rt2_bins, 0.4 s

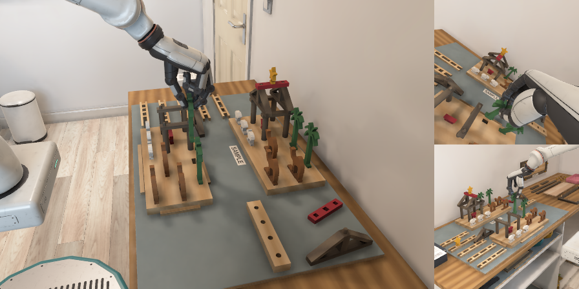R 584 56 228, 3 1 -100, 100 0 3, 7, tips 21 52 176, 34 80 178, 9 79 178, -14 61 79, -31 59 72. Base. Camera 472 -778 630, 18 82 -54, 97 -22 -1

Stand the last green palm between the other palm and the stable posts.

0 126 123 88 128 128 128 255 128 128 128 128 128 128 128 128 128 128 128 128 128 128 128 128 128 128
